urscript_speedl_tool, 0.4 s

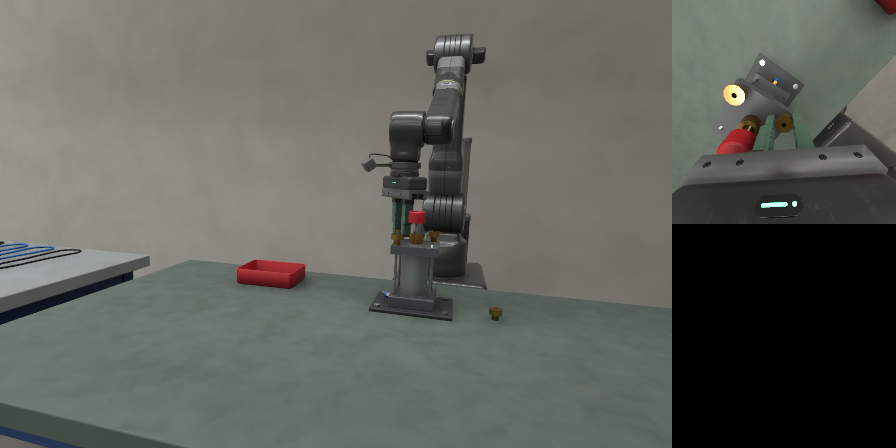R 151 139 913, 0 100 0, -40 0 92, 24. Base. Camera 300, 0 14 99, 100 -3 0

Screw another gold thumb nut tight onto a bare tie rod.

speedl(in_tool([0.000, 0.000, 0.000, 0.00, 0.00, 0.00]), a=5)
rq_move(164)
set_base([0.000, 0.000, 0.000])
